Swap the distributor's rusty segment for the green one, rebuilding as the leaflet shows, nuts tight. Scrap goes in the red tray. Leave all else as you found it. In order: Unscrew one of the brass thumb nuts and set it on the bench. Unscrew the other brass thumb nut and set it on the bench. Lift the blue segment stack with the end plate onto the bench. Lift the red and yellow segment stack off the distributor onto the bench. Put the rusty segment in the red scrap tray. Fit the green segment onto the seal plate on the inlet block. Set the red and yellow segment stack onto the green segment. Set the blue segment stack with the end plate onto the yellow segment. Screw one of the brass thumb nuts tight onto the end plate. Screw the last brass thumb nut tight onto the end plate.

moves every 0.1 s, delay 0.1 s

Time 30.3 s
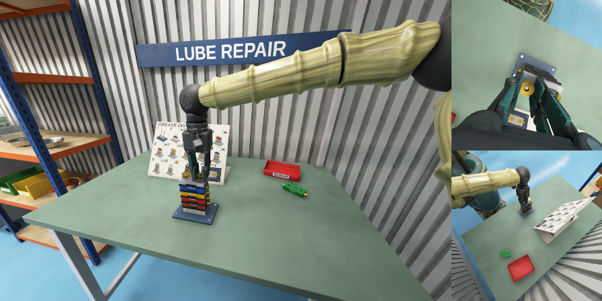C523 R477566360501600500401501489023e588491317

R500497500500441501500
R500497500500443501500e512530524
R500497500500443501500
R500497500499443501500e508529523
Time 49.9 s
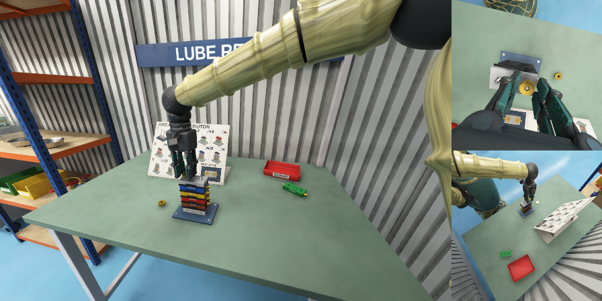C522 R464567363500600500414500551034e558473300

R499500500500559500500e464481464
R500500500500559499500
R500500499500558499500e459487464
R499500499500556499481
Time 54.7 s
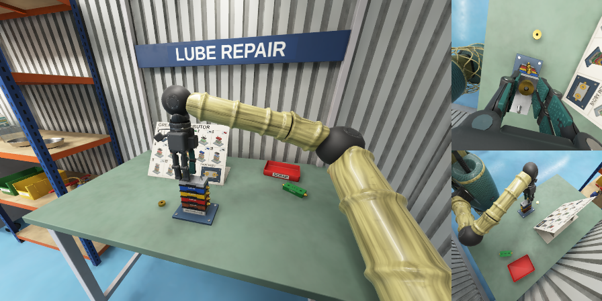C522 R463566363500600500535500594034e580538353

R500499499500552500500e504479490
R500499500500554500500e504479490
R500500500500554500500
R500500500500553500500e502478488
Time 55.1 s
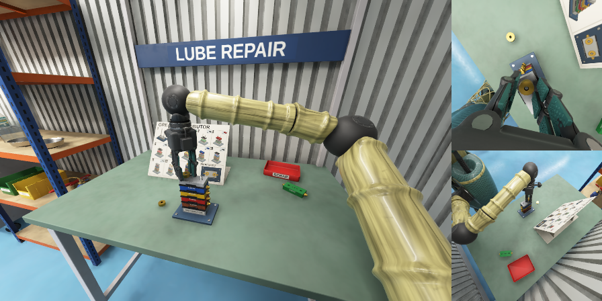C523 R463566363500600500595500530034e581528348

R499499499500553500500
R499500500500554500500e500477487
R500499500500554500500
R500499500500553500500e499477486
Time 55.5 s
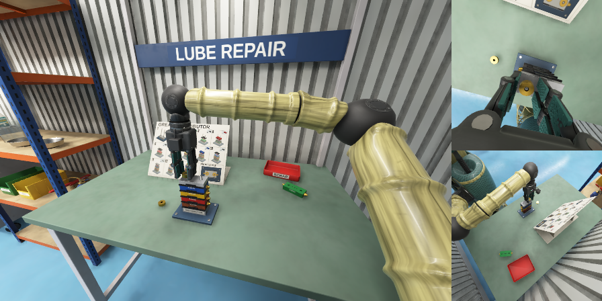C522 R463567363500600500592500460034e581518342

R500499500500554500500
R500500500500555500500e497475483
R500499499500556500500
R500499499500556500500e494474481
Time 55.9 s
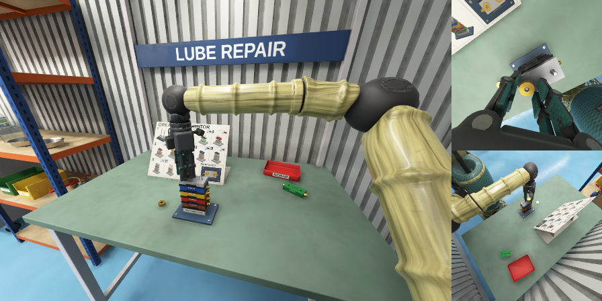C522 R463567363500600500522500402034e580507335

R500499500500556500500
R500500501499556500500e491473478
R499499500500556500500e489473477
R499499499500557499500
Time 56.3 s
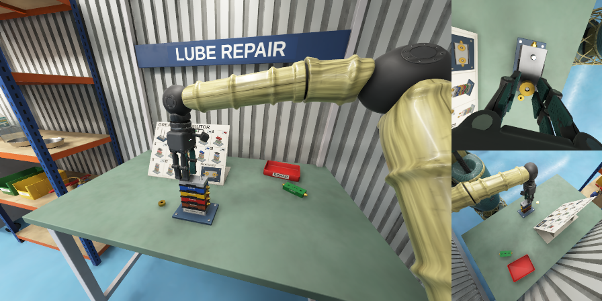C522 R463567363500600500450500414034e576495325

R500499499500558499500e485471472
R500499500500559500500
R500500500500559500500e480473470
R500499500500559499500
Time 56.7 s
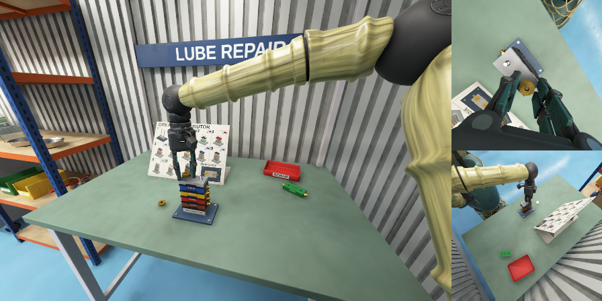C522 R463567363500600500401500485034e569483312

R499499500500559499500e474474467
R499499499500558500500
R500500499500558500500e468477464
R500500500500559499500e465480463
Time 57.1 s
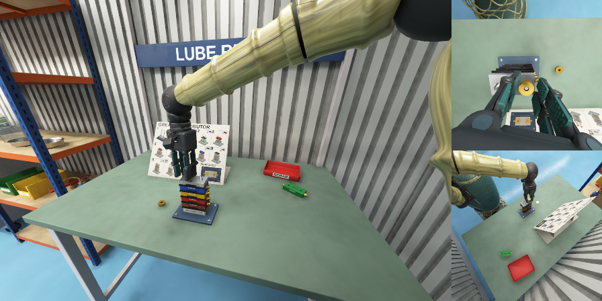C522 R464567363500600500426500568034e556472297

R499500500500559499500
R499500500500558499500e459486463
R500499499500557499481
R500500500501539500500e472493476
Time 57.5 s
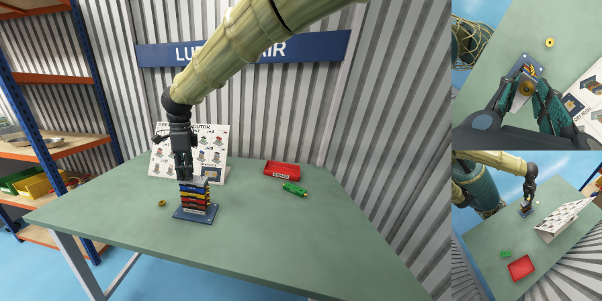C522 R464566363500600499507501600033e538466281

R500500500501515500500
hold
R500500500500497500500
R499500500500479500500
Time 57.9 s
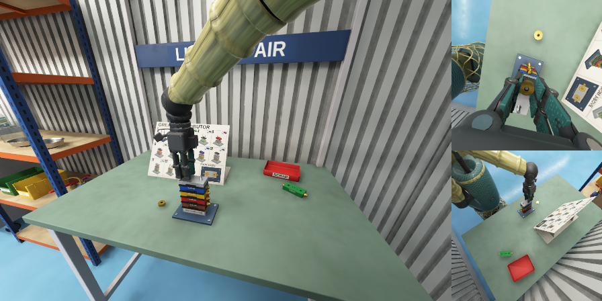C522 R464567363500600500515500599024e536465279

R500500500500456500500e533508527
R500500500500443501500
R500500500499440501500e544516539
R500500500499441501500e542519541
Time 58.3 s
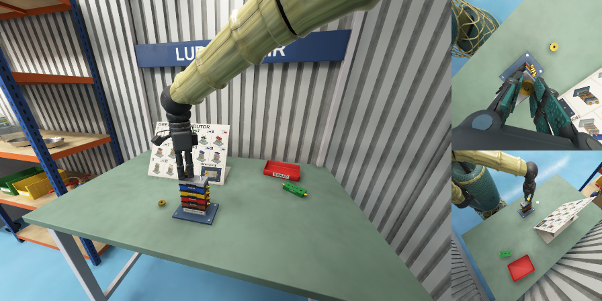C522 R464566363501600501437500578023e551469292

R500500500499441501500
R500500500499440501500e536525540
R500500500499440501500
R500500500499441501500e529529537
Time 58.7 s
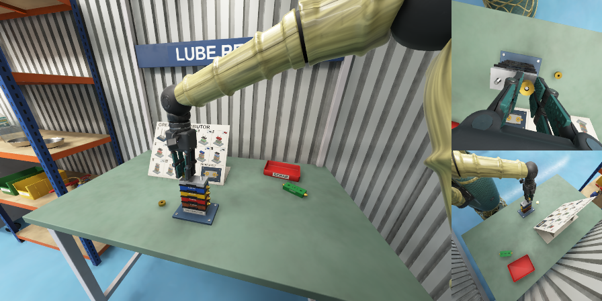C523 R463567363501600500400501510023e565479308

R500499500499441501500
R500499500499440501500e523532534
R500499500499441501500
R500499500499443501500e517531529
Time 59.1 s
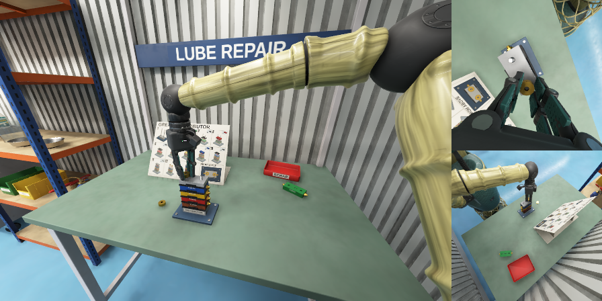C523 R463566363501600500438501421023e574491321

R500499500500443501500
R500499500499443501500e513531526
R500500500499444501500
R500500500499444501500e509530523
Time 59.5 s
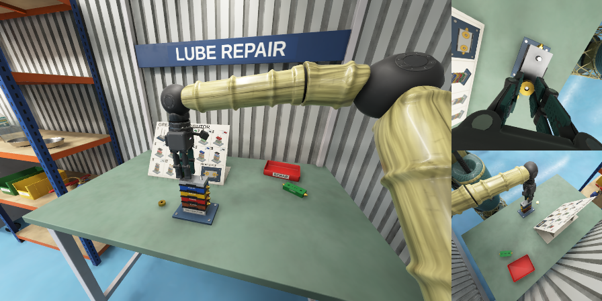C523 R463566363501600501509500400023e579504332

R500500500499444501500
R500500500499445501500e505529520
R500500500500446501500
R500500500500446501500e502527517
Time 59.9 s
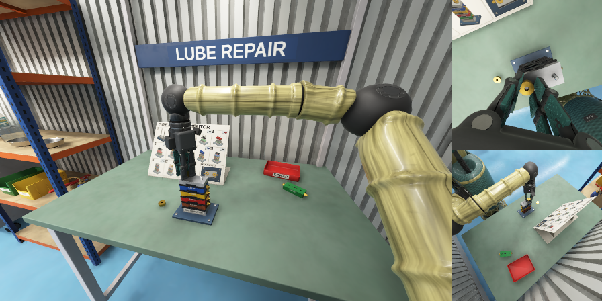C523 R463566363500600500580500440023e581516341

R500500500500446500500
R500500500500446500500e500525515
R500500500500447501500
R500500500500446501500e498525513
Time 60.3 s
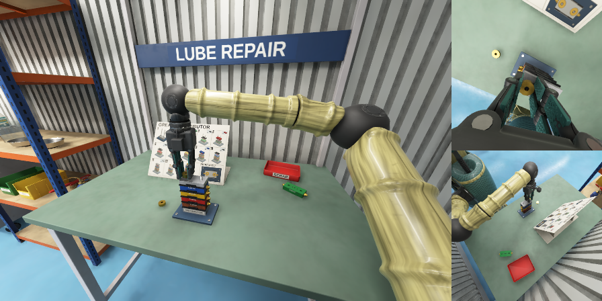C522 R463566363500600500598500518023e581527347

R500500500500446500500e497525513
R500500500500446500500
R500500500500447501500e497522511
R500500500500447501500
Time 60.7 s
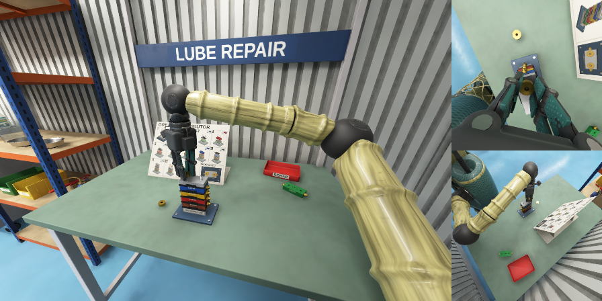C522 R463566363500600500555499584023e580537352

R500500500500458501500e497517507
R500500500500480500500
R500500500499495500500
hold
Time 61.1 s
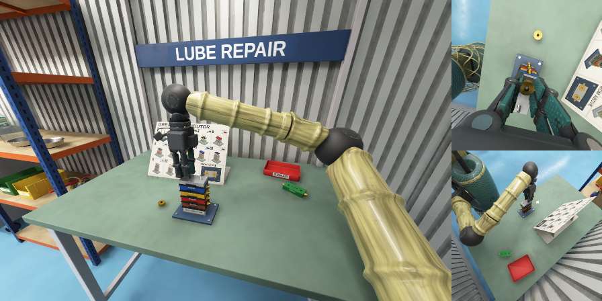C522 R463566363500600500519500598023e579541354

hold
R500500500500500500511
hold
hold
hold
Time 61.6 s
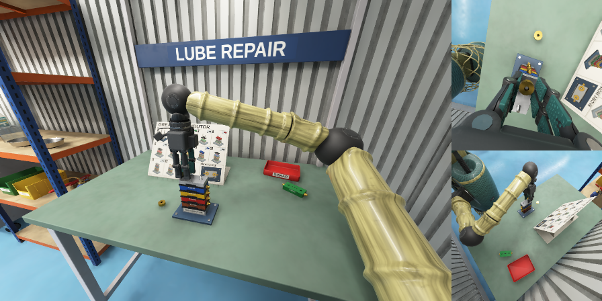C522 R463566363500600500519500598034e579541354

R500500499500513500500
R500500499500534500500e502488495
R500499499500549500500
R500500500499553500500e503479490
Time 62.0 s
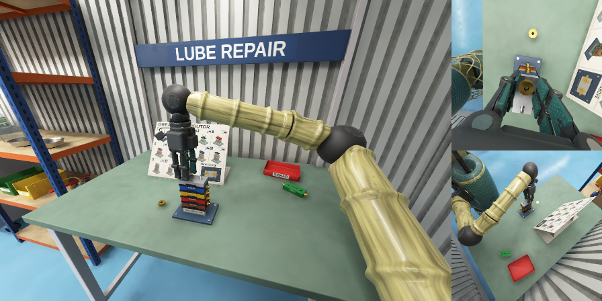C522 R463566362500600500551500586034e580536352

R500499500500553500500e502480490
R500499500500554499500
R499499500500554500500e502477488
R499499500500554500500
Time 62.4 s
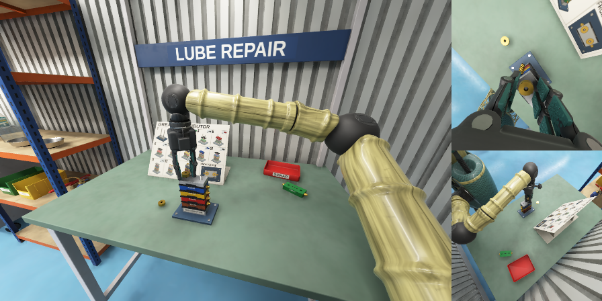C522 R463566363500600500599500512034e581526347

R500500500500553500500e501477487
R500499499500553500500
R500499499500554500500e499476485
R500499500500555500500
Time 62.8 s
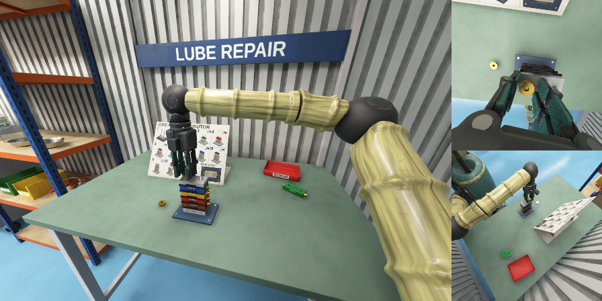C522 R463566363500600500583500444034e581515341

R500500500500555500500e496475483
R500499500500556499500
R500499500500556499500e494474481
R499499500500556500500
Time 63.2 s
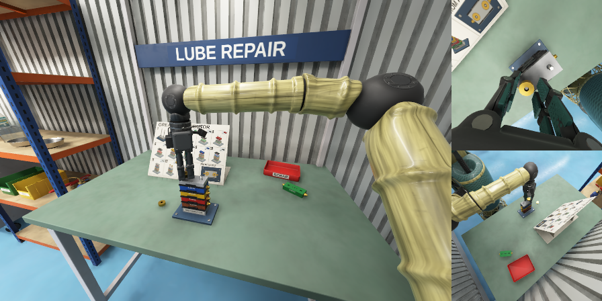C522 R463566363500600500503500400034e579504332

R500500500500556500500e492473478
R500499499500556500500
R499499499500558500500e487472474
R500499500500558499500
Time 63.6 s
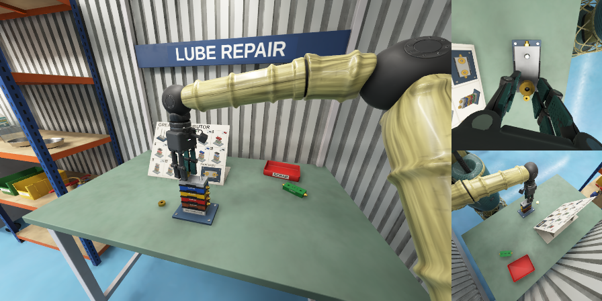C522 R463566363500600500426500433034e575492322

R500500500500558499500e482472471
R499499500500559500500
R500499500500559500500e477473468
R500499500500559499500
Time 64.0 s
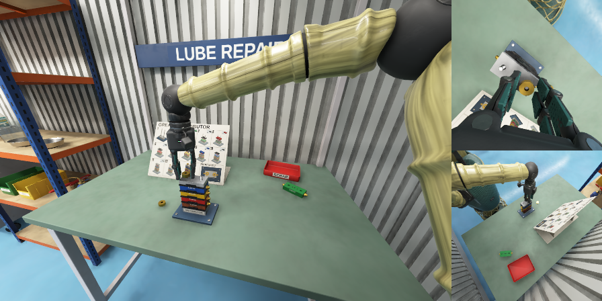C522 R463566363500600500401500516034e566479308

R500500499500559499500e471476465
R499500499500559500500
R500500500500558500500e465481464
R500499500500559499500e461483463
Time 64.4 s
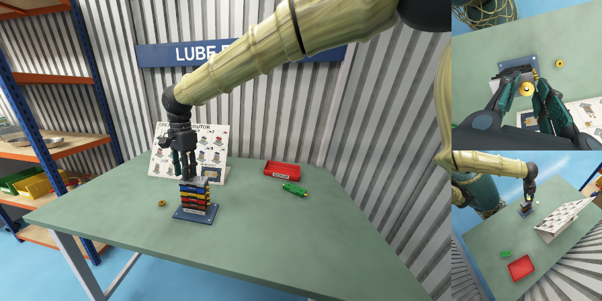C522 R464566363499600499442500581034e551470292

R499500499500559499500
R499500499500551499480e462490468
R500500500501528499500
R501500501501508500500
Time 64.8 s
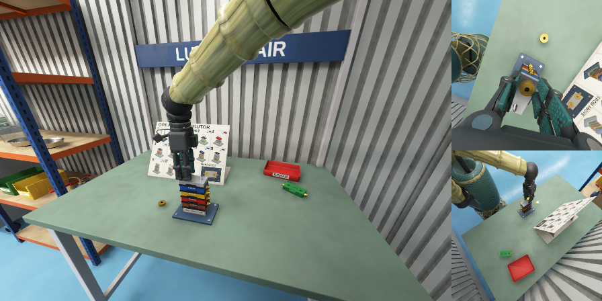C522 R464566363500600500519500598025e537465280

hold
R500500500500492500500
R500500500500470500500e524505519
R500499500500450500500
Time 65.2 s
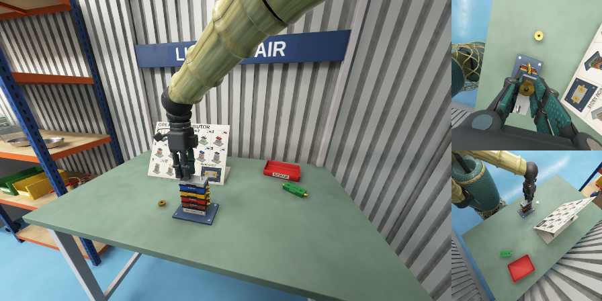C522 R464566363500600500510500600025e541466283

R500499500500441501500e543514537
R500499500500440501500e544518541
R500498500499440501500
R500498500499441501500e536524539
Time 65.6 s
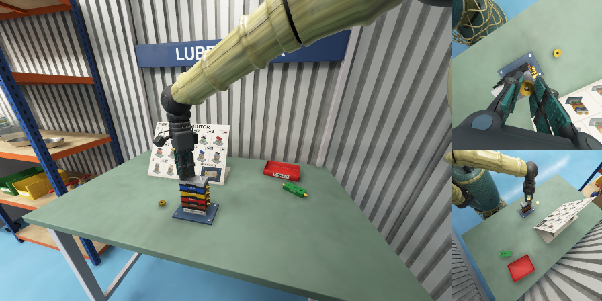C523 R464566363501600501430500572024e557473298

R500498500499441501500
R500498500499441501500e530528537
R500498500500441501500
R500497500500441501500e524530533
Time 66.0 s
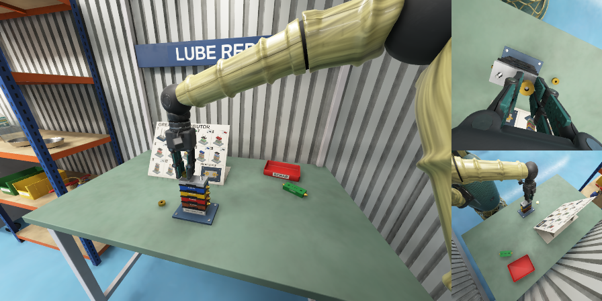C523 R463566363500600500402501479024e570484314

R500497500499441501500
R500497500499441501500e518531530
R500497500500443501500
R500497500500443501500e512529525
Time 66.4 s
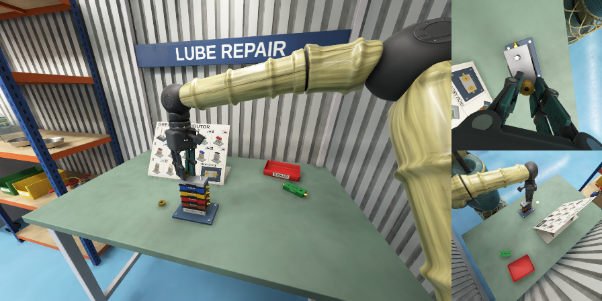C523 R463566363501600500446500416024e577497326

R500497500500444501500e511530525
R500497500499444501500
R500497500499444501500e507528520
R500497500500444501500e505529520
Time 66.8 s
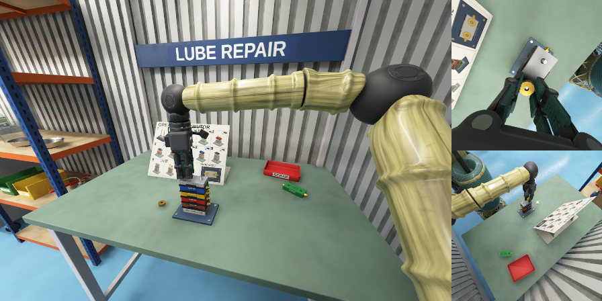C523 R463566363501600500528500404023e580509336

R500496500500445501500
R500496500500446501500e502525516
R500496500500446501500e501526516
R500496500500446501500e500525515
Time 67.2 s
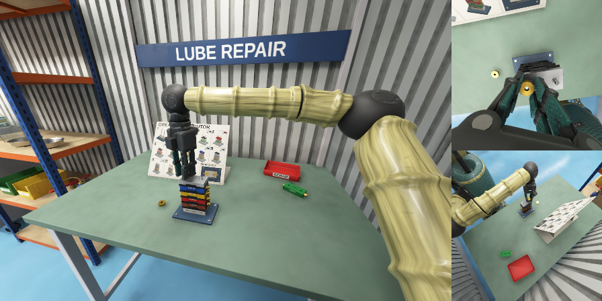C523 R463566362500600500594500465023e581521344

R500496500500446501500e499523514
R500496500500446500500e498522512
R500496500500446501500e497521511
R500496500500446501500e497522511
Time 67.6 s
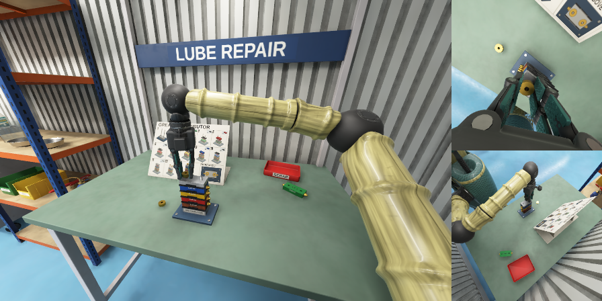C523 R463566362500600500594500535023e581531349

R500496500500446501500e496521511
R500496500500446501500e496520510
R500496500500449501500e496518508
R500496500500467501500e497512505
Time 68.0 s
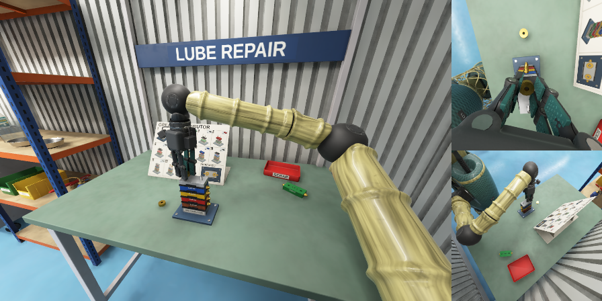C522 R463566362500600500539500592023e579541354

R500496500500488500500e498504502
hold
hold
R500496500500500500510
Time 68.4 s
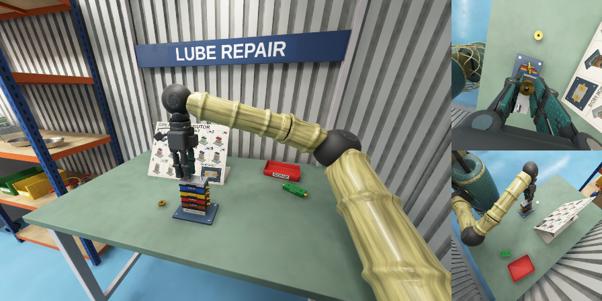C522 R463566362500600500519500598023e579542355

hold
hold
hold
R499500499500503500500
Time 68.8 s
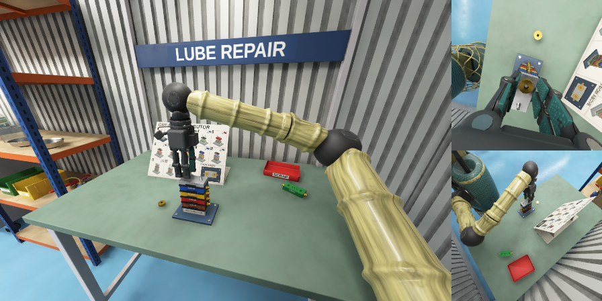C522 R463565363500600500519500598034e578542355

R499500499500518500500
R500501499500535499500e503486494
R500502499500544499500
R499501500500546500500e504484492
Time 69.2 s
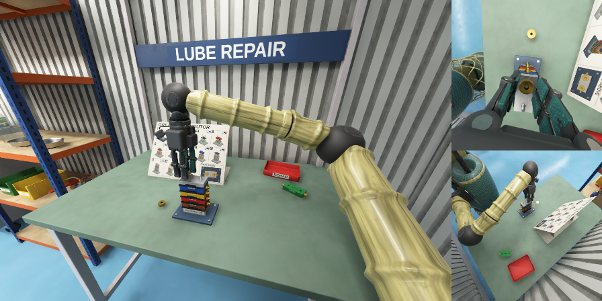C522 R463565362500600500552500585033e580536352

R500501500500546500500
R500501500500544500481e503483491
R500500499500528500500
R500500499500510500500
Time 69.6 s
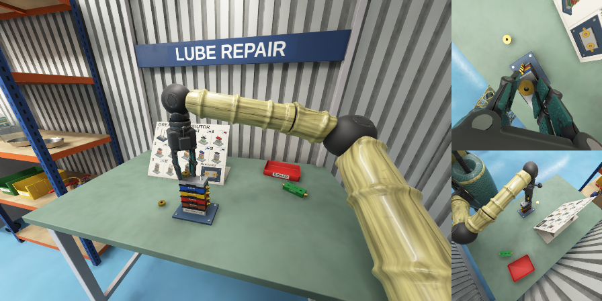C522 R463566363500600500594500533023e581530349

hold
R500500500500498500500
R500500500500482500500
R500499500500464500500e498516508
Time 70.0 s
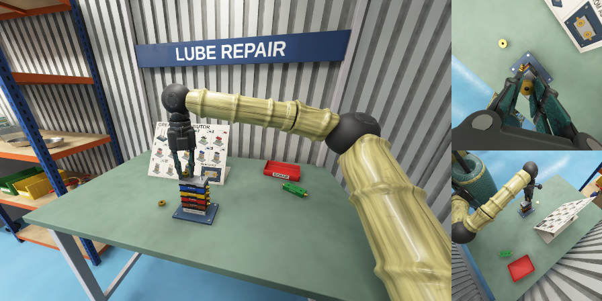C522 R463566363500600500593500536023e581530349

R500498500500456500500
R500497500500455501500e497519509
R500498499500454501500
R500499500500456500500e495517508
